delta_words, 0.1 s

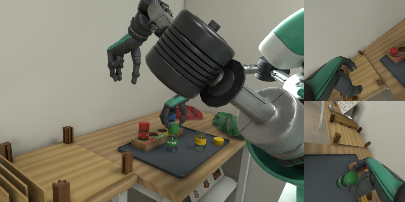R 106 325 942, 1 100 0, -99 1 -14, 38, tips 15 20 124, 24 72 125, 6 73 125, -10 43 56, -22 42 51. L -74 111 729, 0 100 -1, 78 0 -62, 52, tips 15 -13 125, 24 -80 125, 6 -80 125, -10 -41 66, -21 -39 59. Base. Camera 449, 1 24 97, 100 -5 0

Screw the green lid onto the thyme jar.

R left 2 down 12 away 1 tipaway 0 close 15t503527492i498484496m500485495r500500501l500500500 L right 0 open 1t500500500i500500500m500499500r500500500l501500500 B500500500
